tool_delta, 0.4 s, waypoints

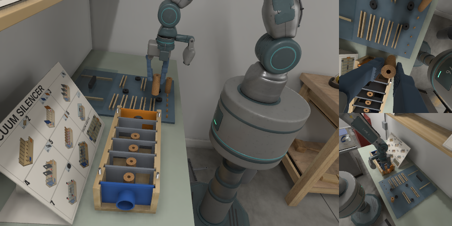R 23 412 789, 0 100 2, 100 0 1, 29. Base. Camera 621, 8 58 81, 99 -14 0

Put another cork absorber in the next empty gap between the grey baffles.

R338446516501498499471 B500500500
